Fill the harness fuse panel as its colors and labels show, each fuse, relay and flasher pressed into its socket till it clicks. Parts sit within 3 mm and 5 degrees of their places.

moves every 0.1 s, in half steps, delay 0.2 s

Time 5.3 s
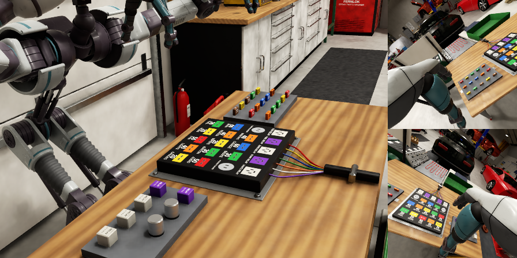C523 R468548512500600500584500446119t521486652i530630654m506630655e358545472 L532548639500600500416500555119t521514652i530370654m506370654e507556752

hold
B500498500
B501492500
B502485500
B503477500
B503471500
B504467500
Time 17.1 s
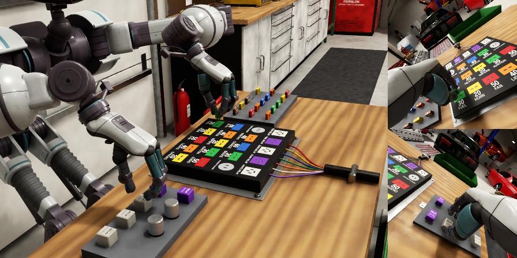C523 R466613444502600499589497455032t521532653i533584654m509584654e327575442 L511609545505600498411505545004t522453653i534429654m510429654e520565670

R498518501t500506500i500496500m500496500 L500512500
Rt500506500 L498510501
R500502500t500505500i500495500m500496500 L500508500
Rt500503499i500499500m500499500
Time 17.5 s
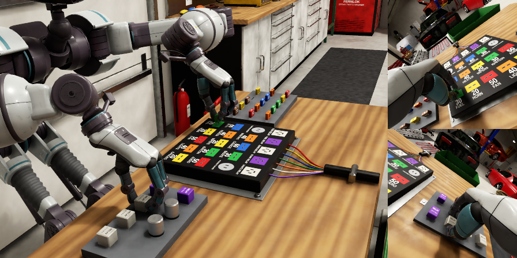C523 R466619444502600499589497455028t521534653i533583654m509583654e327576442 L511612545505600498411505546004t522453653i534429654m510429654e520567670

Rt501509498i500497499m500497499
Rt501516495i499494498m500494497
Rt502517495i499493498m500493497
R500502500t501517495i499492498m500492497
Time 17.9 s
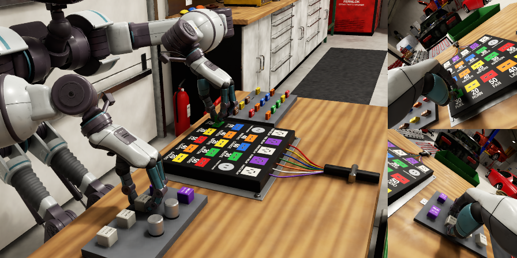C523 R466619444502600499589497455025t521536654i534581655m509581655e327576442 L511613545505600498411506546003t522453653i534429654m510429654e520567670

hold
hold
hold
R501502502
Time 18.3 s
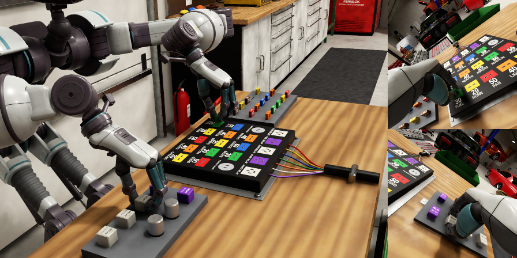C523 R466619444502600499589497455023t521538653i534581654m509581654e327577442 L511613545505600498411506546003t522453653i534429654m510429654e520567670

hold
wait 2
L500510500t504474489i497513495m498513494
L500516500t506463482i496519493m498519491
L500524500t506462481i496519492m498519490
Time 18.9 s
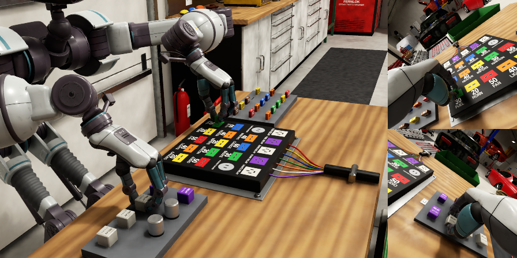C523 R466619444503600499589497455023t521538653i534581654m509581654e327577442 L511613545505600498411506546003t522453653i534429654m510429654e520567670

L500530500e500508500
L500532500i496519492
L499526498t504463482
L499516498
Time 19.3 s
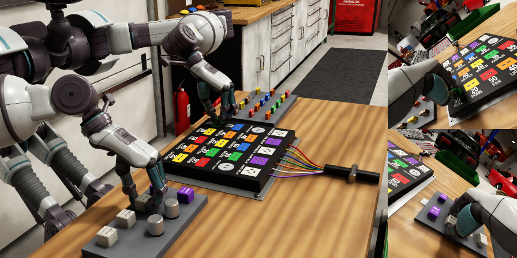C523 R466619444503600499589497455023t521538653i534581654m509581654e327576442 L511615545506600497411506546002t522452652i534429654m512429654e520568670

L499502498
L499500498
R502502499
hold
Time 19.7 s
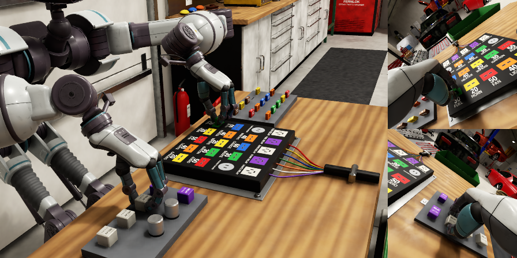C523 R466619444502600499589497455023t521537653i534581654m509581654e327576442 L511615545505600497411506546002t522452652i534429654m512429654e520568670

hold
R500484500 L499498498t502480493i498510497m497510496
R504464502 Lt500499500i500501500m500501500
R518440514e525478497 L499496498t500501500i500499500m500499500
R535430534t503516496i499492498e548474494 L500492500
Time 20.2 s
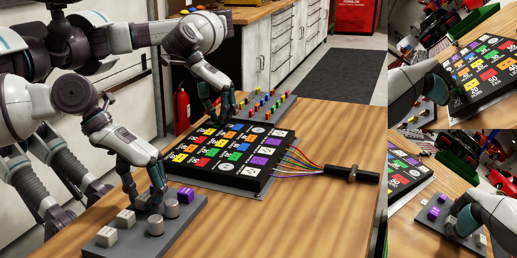C523 R466617444502600499589497455023t521538653i534581654m509581654e327576442 L511615545505600498411506546003t522452653i534429655m511429655e520568670

R558442554e572476494 L504480505t500500499i500499499m500500499e498484507
R574466570e589482496 L509468516t500500499m500500499e495478521
R583486578e599484499 L522468543t500504499i500496499m501496499
R584498580 L536480573t500505500i500496500m500496500
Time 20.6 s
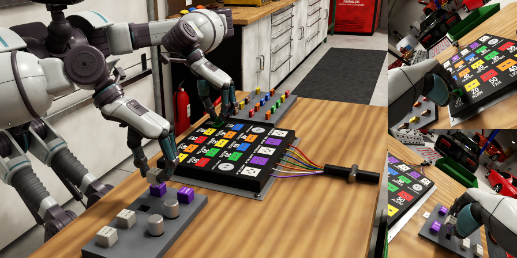C523 R474605452502600499589497455023t522537653i534581655m509580654e335572441 L511612546505600498411506546007t522454653i534427654m512427655e520567670

R587500580 L549490593t500505501i500498501m498497501
R584502580500500500500 L552498601
R584500580e601490515 L553500602
R584500577e601488519 L552498601m499501500e449510612
